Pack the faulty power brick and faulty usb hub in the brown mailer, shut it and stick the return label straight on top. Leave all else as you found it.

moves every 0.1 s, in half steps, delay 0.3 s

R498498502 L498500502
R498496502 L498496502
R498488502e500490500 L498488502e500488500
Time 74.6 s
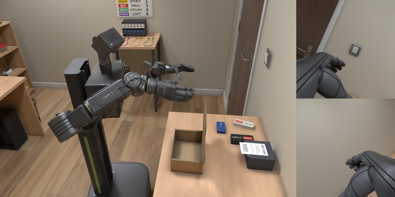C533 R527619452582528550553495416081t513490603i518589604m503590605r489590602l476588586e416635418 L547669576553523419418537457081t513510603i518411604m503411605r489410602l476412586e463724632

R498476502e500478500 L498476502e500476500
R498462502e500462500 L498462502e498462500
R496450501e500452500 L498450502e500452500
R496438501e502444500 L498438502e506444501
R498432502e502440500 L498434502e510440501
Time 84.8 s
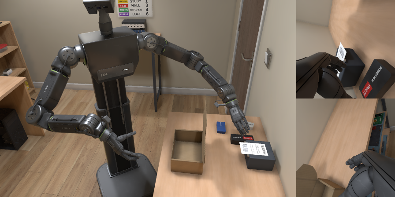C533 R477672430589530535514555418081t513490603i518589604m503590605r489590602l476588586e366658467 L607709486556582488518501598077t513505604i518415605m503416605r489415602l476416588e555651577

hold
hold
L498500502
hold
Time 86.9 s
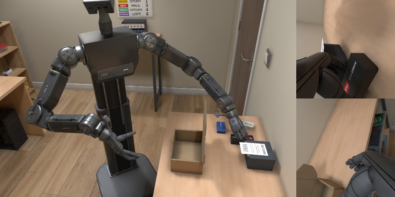C533 R476672431589530535514555418081t513490603i518589604m503590605r489590602l476588586e366658467 L609721487559580489518500598068t513500605i518420606m503420605r490420602l476419589e553656572

Lt500494500i500503500m500503500
Lt500500499m500502500r500503500l500508502
Lt500497500i500503500m500505500r500505500l500510502
Lt500497500m500505500r500505500
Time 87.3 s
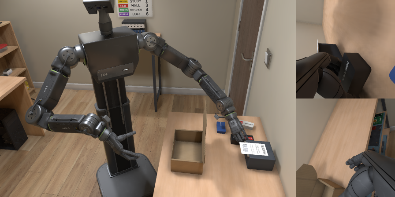C533 R476672431589530535514555418081t513490603i518589604m503590605r489590602l476588586e366658467 L609723487559580489518500598059t513494605i518424606m503422605r490421602l477421590e552657571

Lt500496500i500503500m500505500r500505500l500505500
Li500503500m500505500r500505500l500504500
Lt500496500i500503500m499500500r500505500l500504500
Lt500501500i500503500m500499500r500505500l500505500
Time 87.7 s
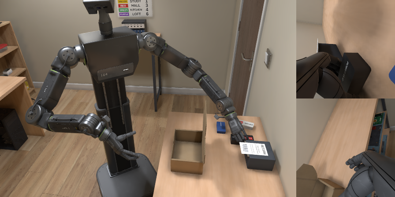C533 R476672431589530535514555418081t513490603i518589604m503590605r489590602l476588586e366658467 L609723487559580489518500598053t513492605i518426606m504427605r490426602l477430592e552657571

Li500504500r500499500
Lr500499500l500505500
Lt499499500i500499500r500501500l500497500
Lt500488499i500503500m500503500l500494500
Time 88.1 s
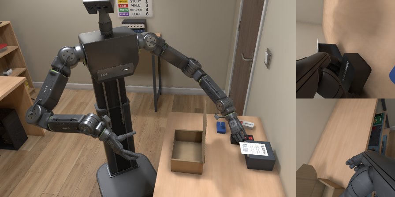C533 R476672431589530535514555418081t513490603i518589604m503590605r489590602l476588586e366658467 L609723486559580489518500598049t513490605i517429606m503428605r489430602l477435592e552657571

Lt501478496i500509499m500506499r500503500
Lt502472493i500514498m500508498r500504500
Lt502475494m500507499
Lt501474494i500517498m500509499l500502500
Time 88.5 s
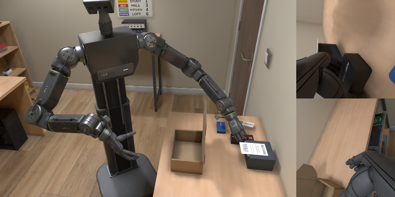C533 R476672431589530535514555418081t513490603i518589604m503590605r489590602l476588586e366658467 L609723487559580489518500598049t513490605i518429606m503428605r489430602l477435592e552657571

L498488502r501505499
L495478503t501474493
L490462517495500503500t501473493
L479452535491500507500
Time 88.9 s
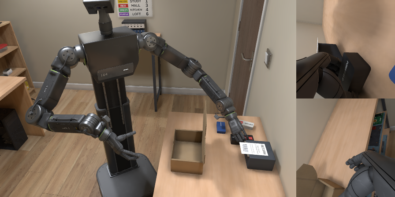C533 R476672430589530535514555418081t513490603i518589604m503590605r489590602l476588586e366658467 L609723486559580489518500598045t513487604i518430605m503430605r489430602l477433592e552657571

L458452565486502514500
L441460588483504520500
L419470599483506520500
L401478595487508518500
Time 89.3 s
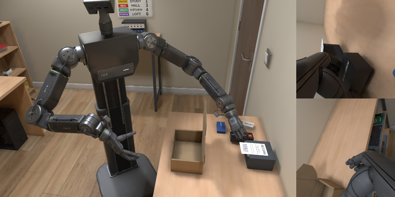C533 R476672430589530535514555418081t513490603i518589604m503590605r489590602l476588586e366658467 L607718490557581487518503598045t514487605i518430606m503430605r490431602l477434592e554652580

L380480578494508511500e453484604
L367480566503508505500e414534605
L362478561508506497500
L364474559511504494500
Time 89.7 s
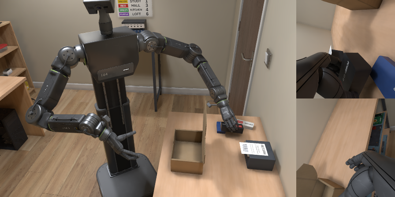C533 R476672431589530535514555418081t513490603i518589604m503590605r489590602l476588586e366658467 L597714503549585479520513597045t514487605i518430606m503430605r490431602l477434592e555642593

L365472555513504492500
L364472549511502492500
L366468533505500493500
L369460513497496493500t499473493
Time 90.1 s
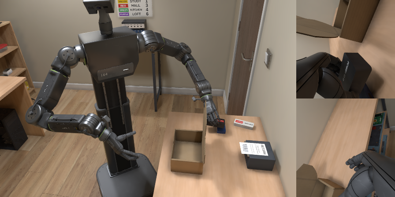C533 R476672431589530535514555418081t513490603i518589604m503590605r489590602l476588586e366658467 L575711513547586479524510596045t514487605i518430606m503430605r490431602l477434592e540648610

L379450483487492494500
L393448454480490495500
L420454422482490495500e406594438
L444468395491492495500e442604401
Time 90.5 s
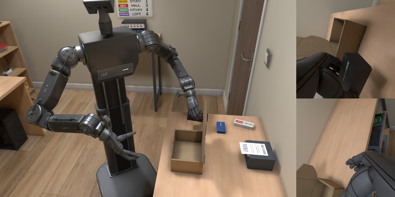C533 R476672431589530535514555418081t513490603i518589604m503590605r489590602l476588586e366658467 L551706520551584482525506597045t514487605i518430606m503430605r490431602l477434592e515657620

L468480372501494496500e477606363
L482490360507498497500e505596341
L491494353508500497500
L493494351509500495500
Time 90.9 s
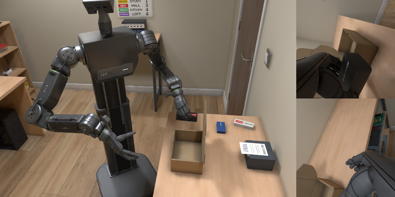C533 R476672431589530535514555418081t513490603i518589604m503590605r489590602l476588586e366658467 L538699507554581478519513597045t513487605i518430606m503430605r490431602l477434592e503673607

L491492351509500495500
L491492353509500495500e526522334
L491496363509500495500e534504351
L493502378508500497500e541490373
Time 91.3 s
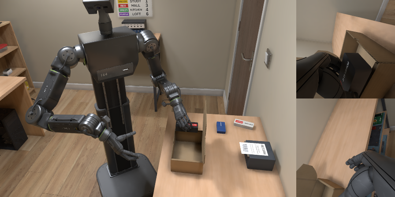C533 R476672430589530535514555418081t513490603i518589604m503590605r489590602l476588586e366658467 L536699482557581483518507598045t513487605i518430606m503430605r490431602l477434592e505685579

L495508410507500497500e538486408
L498510441e531486442
L500508474e520492473
hold
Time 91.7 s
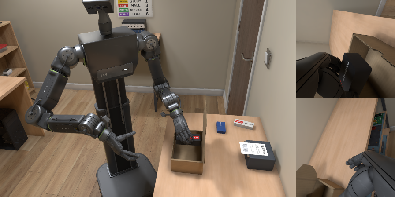C533 R476672430589530535514555418081t513490603i518589604m503590605r489590602l476588586e366658467 L535699460559580488518501598045t513487605i518430606m503430605r490431602l477434592e510685556

hold
L500498502
hold
hold
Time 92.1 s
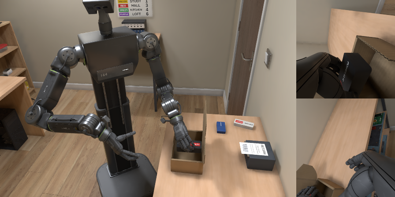C533 R476672430589530535514555418081t513490603i518589604m503590605r489590602l476588586e366658467 L535700454559580489518500598045t513487605i518430606m503430605r490431602l477434592e512684553

hold
hold
L501498504
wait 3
L500516502
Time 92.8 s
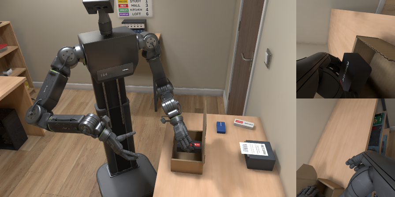C533 R476672430589530535514555418081t513490603i518589604m503590605r489590602l476588586e366658467 L535700454559580489518500598045t513487605i518430606m503430605r490431602l477434592e512684553

L500538502
L499570504
L499590504
L499596504
L499586504
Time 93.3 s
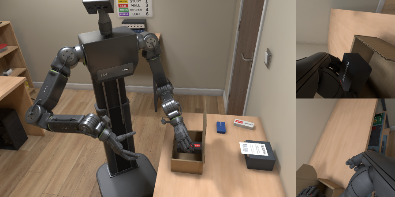C533 R476672430589530535514555418081t513490603i518589604m503590605r489590602l476588586e366658467 L535704454559580489518500598045t513487605i518430606m503430605r490431602l477434592e512684554

L499562504
L499538504e506498499
hold
L500506502t500479496i499512499m501506499r500503500
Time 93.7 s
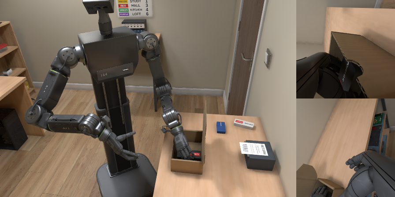C533 R476672430589530535514555418081t513490603i518589604m503590605r489590602l476588586e366658467 L535718454559580489518500598045t513487605i518430606m503430605r490431602l477434592e510685556

Lt500493499i500504500m500502500r500501500
Lt500501500i500499500m500499500r500499500l500499500
Lt500501500i500499500r500499500l500498500
Lt500501500i500498500m500498500r500498500l500497500
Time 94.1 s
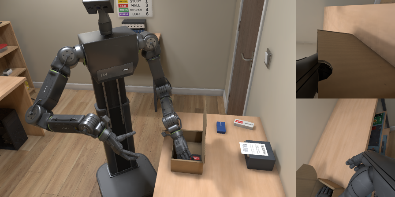C533 R476672430589530535514555418081t513490603i518589604m503590605r489590602l476588586e366658467 L535723455559580489518500598045t513487605i518430606m504430605r490430602l477434592e510685556

Lt500502500i500498500m500497500r500497500l500497500
Lt500506500i500495500m500494500r500494500l500494500
Lt500510500i500492500m500493500r500493500l500491499
Lt500508500i500495500m500496500r500496500l500492498
Lt500504500i500499500m500499500
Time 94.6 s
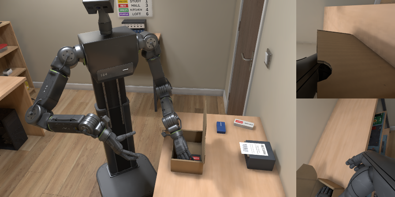C533 R476672430589530535514555418081t513490603i518589604m503590605r489590602l476588586e366658467 L535723455559580489518500598053t513492605i518427606m504426606r490426602l476429592e510685556

Lm500501500
hold
Lt500499500
hold
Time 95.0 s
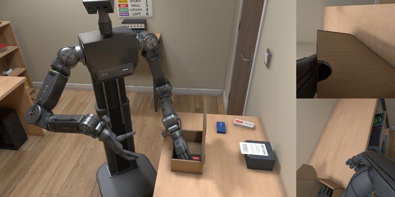C533 R476672430589530535514555418081t513490603i518589604m503590605r489590602l476588586e366658467 L535723455559580489518500598064t513499605i518422606m504423606r490422602l477424591e510685556

hold
L500486502
L500470502
L500438502
L501414508t500503500i500497500m500497500r500497500l500495498
L506404525502502502500
L513410550502506502500
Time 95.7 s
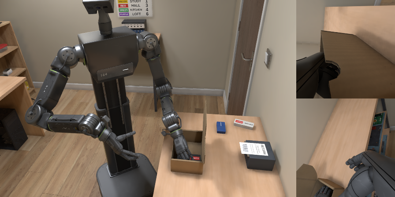C533 R476672430589530535514555418081t513490603i518589604m503590605r489590602l476588586e366658467 L535720455559580489518500598064t513498605i518422606m504423606r490422602l477424591e511685556

L522434586503512505500
L530460615503516505500
L535476636505520505500
L537486647505522507500
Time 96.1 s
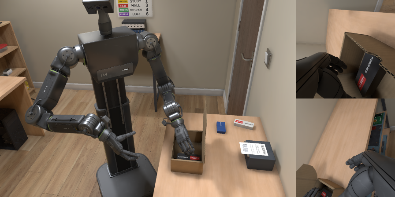C533 R476672430589529535514555418081t513490603i518589604m503590605r489590602l476588586e366658467 L537704461558581488521500598069t513501605i518419606m504420606r490419602l477421590e517683561

L537488649505522507500
L537488649505522507500
L535488647505522507500e549380651
L536488645505522507500e540364643
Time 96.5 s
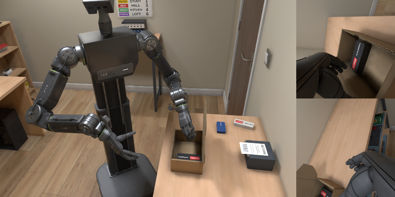C533 R476672431589530535514555418081t513490603i518589604m503590605r489590602l476588586e366658467 L543701484553583483532499595070t513501605i518419606m504420606r490419602l477420590e528675586

L540484639505520505500
L548480628502520500500e515358607
L568472601497520490500e497392578
L591468572494518483500e485438550
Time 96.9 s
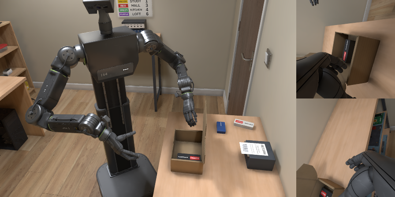C533 R476672431589530535514555418081t513490603i518589604m503590605r489590602l476588586e366658467 L549699507548585479544498590070t513501605i518419606m504420606r490419602l477420590e535654610

L616476549493514481500e485482522
L632488535492508485500e488520498
L641506529e503536478
L644516525e522534463
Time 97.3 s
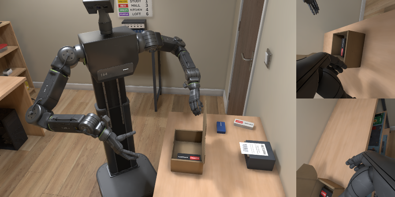C533 R476672431589530535514555418081t513490603i518589604m503590605r489590602l476588586e366658467 L562695520550582471554497584070t513501605i518419606m504420606r490419602l477420590e534640620

L642524523498500498500
L643526521
L640532512498498500500
L635538501498494500500
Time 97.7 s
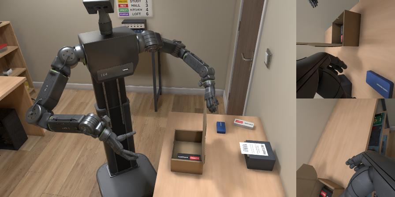C533 R476672431589530535514555418081t513490603i518589604m503590605r489590602l476588586e366658467 L586697524552579468555497583070t513501605i518419606m504420606r490419602l477420590e537645615

L625548486498488502500
L613560476499484504500
L589570474500486502500
L562574477502490502500
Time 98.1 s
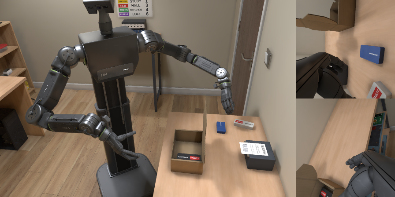C533 R476672431589530535514555418081t513490603i518589604m503590605r489590602l476588586e366658467 L609703524552579468553499584070t513501605i518419606m504420606r490419602l477420590e545650602

L535566485502494500500
L518550490
L505530497
hold
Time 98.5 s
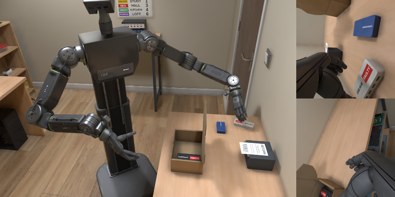C533 R476672430589530535514555418081t513490603i518589604m503590605r489590602l476588586e366658467 L622715520552580471548501588070t513501605i518419606m504420606r490419602l477420590e550656585

hold
L498498500
hold
hold
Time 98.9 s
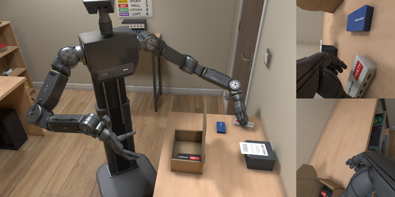C533 R476672431589530535514555418081t513490603i518589604m503590605r489590602l476588586e366658467 L623719520553580471547500588070t513501605i518419606m504420606r490419602l477420590e550657581

L498510502t500496500i500504500m500504500r500505500l500504502
L498522502
L498530502t500496500m500504500r500505500
L498528502t500496500i500503500m500504500r500503500
L498518500t500498500i499500500m500501500
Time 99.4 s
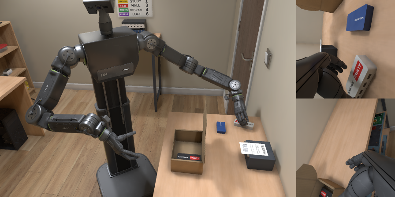C533 R476672431589530535514555418081t513490603i518589604m503590605r489590602l476588586e366658467 L623720519553580472547500588066t513500605i518422606m504422606r490422602l477422591e550658580

Lt500489500i499505500m500503499
Lt499500500i500499500m500500499
L496498501t500492500i500504500m500503500r500505500l500504500
Lt501485498i500509500m500506500r500506500l500506500
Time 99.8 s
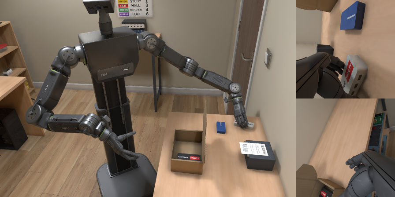C533 R476672431589530535514555418081t513490603i518589604m503590605r489590602l476588586e366658467 L623724519553580472547500588058t513495605i518424606m504425606r490426602l477424591e550659576

Lt502474495i500514499m500509499
Lt502476494i500515498m500511499r500506500l499505500
Lt501479494i500517497m500512498r500508500l500507500
Ll500506500
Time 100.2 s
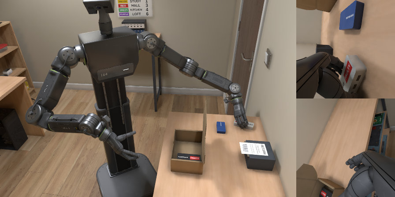C533 R476672431589530535514555418081t513490603i518589604m503590605r489590602l476588586e366658467 L623724519553580472547500588040t513483604i517431606m504430605r490430602l477430592e550659576

Lt501478493m500512498r500505500l500504500
hold
L498496502m500510498l500501500
L498488502
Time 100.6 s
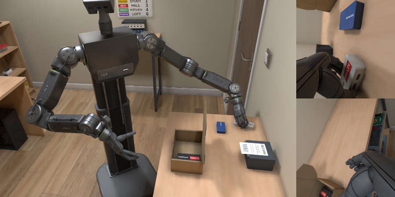C533 R476672431589530535514555418081t513490603i518589604m503590605r489590602l476588586e366658467 L623724519553580472547500588037t514482604i517433605m503432605r490436602l477436592e550659577

L494476499500502500500
L481460493501504504500
L460450482505508511500e506476543
L428454469507514519500e506472545
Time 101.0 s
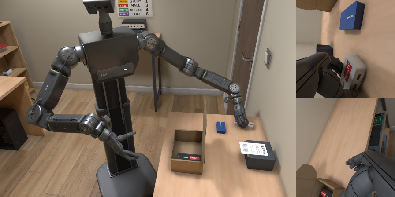C533 R476672431589530535514555418081t513490603i518589604m503590605r489590602l476588586e366658467 L623724519553580472547500588037t514482604i517433605m503433605r489437602l477438592e550659577

L399466461510520526500e504472543
L375476468509518523500
L363480482508514517500
L356478501503506508500
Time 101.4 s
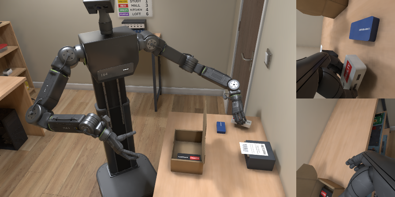C533 R476672431589530535514555418081t513490603i518589604m503590605r489590602l476588586e366658467 L616717516546584472552500586037t514482604i517433605m503433605r489437602l477438592e550656584

L352478517500500500500t500476492r500504499
L351474527497496493500
L348474531495496491500
L348472529495496491500
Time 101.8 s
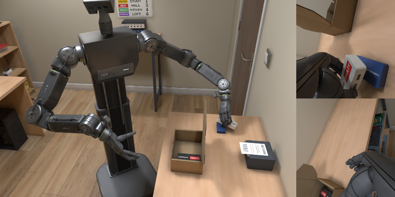C533 R476672431589530535514555418081t513490603i518589604m503590605r489590602l476588586e366658467 L591714514537589473557501582037t514482604i517433605m503433605r489437602l477438592e547650599

L349470525495494491500
L355460511495490495500e404526561
L363452496492484497500t499476493e385560542
L384450467494478499500e384592505
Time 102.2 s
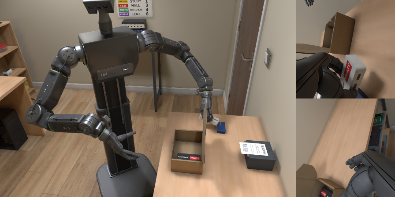C533 R476672431589530535514555418081t513490603i518589604m503590605r489590602l476588586e366658467 L566710519543586473555499584037t514482604i517433605m503433605r489437602l477438592e538645614

L406454440494474499500e398612463
L435464404496472497500e424628414
L459478379497472495500e446632373
L478488361497472492500e458624342
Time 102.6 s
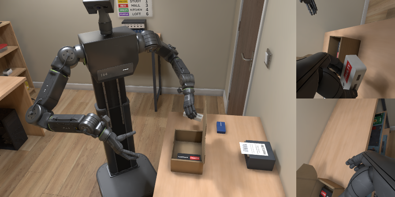C533 R476672431589530535514555418081t513490603i518589604m503590605r489590602l476588586e366658467 L548703518546585474547501588037t513482604i517433605m503433605r489437602l477438592e524653620

L485492354499474492500e462604329
L486496359499474490500e462580329
L485498368499478492500
L486504399499484492500
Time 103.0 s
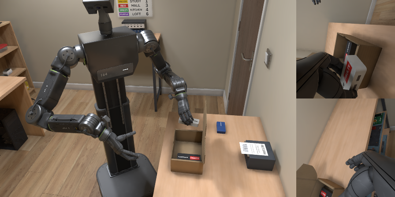C533 R476672430589530535514555418081t513490603i518589604m503590605r489590602l476588586e366658467 L541700495553583482530501595037t513483604i517434605m503434605r489437602l477438592e511678595

L490506432499490494500
L495506465
hold
hold
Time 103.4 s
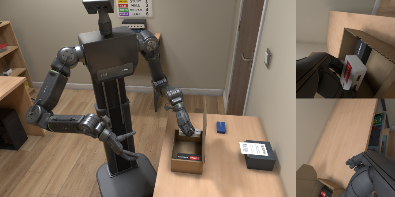C533 R476672430589530535514555418081t513490603i518589604m503590605r489590602l476588586e366658467 L539700477559580489519500598037t513483604i517434605m503434605r489437602l477438592e505686573

hold
hold
hold
hold
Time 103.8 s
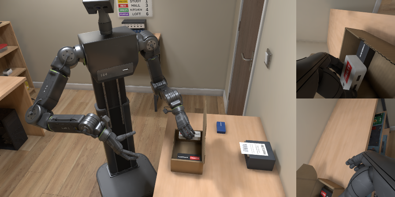C533 R476672430589530535514555418081t513490603i518589604m503590605r489590602l476588586e366658467 L539701475559580489519500598037t513483604i517434605m503434605r489437602l477438592e505686571

L501520504
L502540502500498500500
L502572502e510496518
L500590502e510496518
L500596502
L499586504
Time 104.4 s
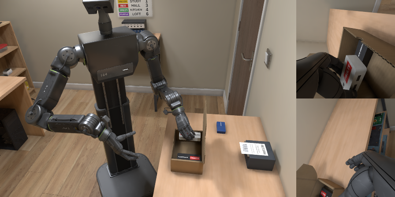C533 R476672430589530535514555418081t513490603i518589604m503590605r489590602l476588586e366658467 L539705475559580489518500598037t513483604i517434605m503434605r489437602l477438592e504686573

L497562504
L497538504
L500518502
Lt500481495i500510499m501507499r501503499
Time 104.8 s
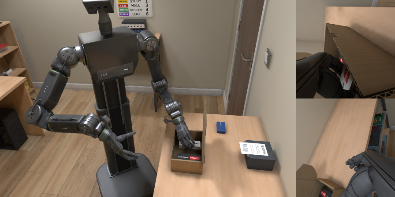C533 R476672430589530535514555418081t513490603i518589604m503590605r489590602l476588586e366658467 L539720475559580489518500598037t513483604i517434605m503434605r489437602l477438592e504686575

Lt500494499i500503500m500502500r500501500
Lt500501500i500499500m500499500r500499500l500499500
Lt500501500i500499500r500499500l500498500
Lt500501500i500498500m500498500r500497500l500497500
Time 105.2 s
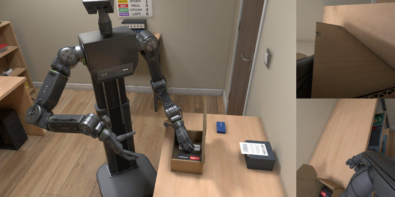C533 R476672430589530535514555418081t513490603i518589604m503590605r489590602l476588586e366658467 L539724475559580489518500598037t513483604i517433605m504433605r490437602l477438592e504686575

Lt500502500i500498500m500498500r500497500l500497500
Lt500507500i500495500m500495500r500493500l500493500
Lt500510500i500493500m500493500r500491500l500492500
Li500496500m500496500
